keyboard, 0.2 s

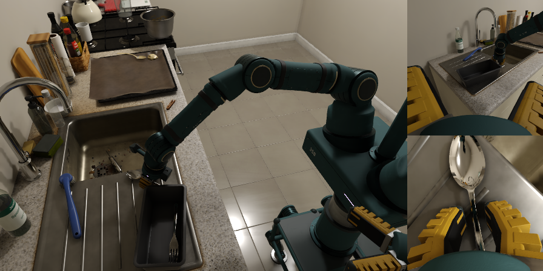R -195 755 601, -31 94 14, 42 0 91, 26. L 234 456 234, -90 7 42, 43 21 88, 87. Camera 772, -1 68 74, 100 2 0

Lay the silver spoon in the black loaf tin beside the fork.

R> f3 x2
